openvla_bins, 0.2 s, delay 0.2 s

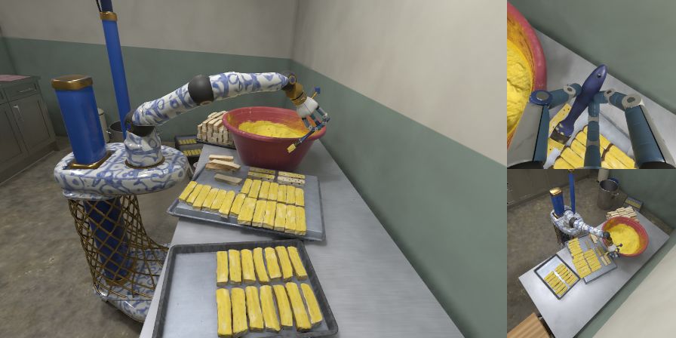R 285 -187 1074, 63 59 50, 13 56 -82, 16, tips 0 -26 147, 7 8 142, -7 9 142. Base. Camera 1489, 7 -88 -47

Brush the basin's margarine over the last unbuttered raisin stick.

124 145 140 125 151 141 1 128 128 128 128 128 128 128 128 128 128 128 128
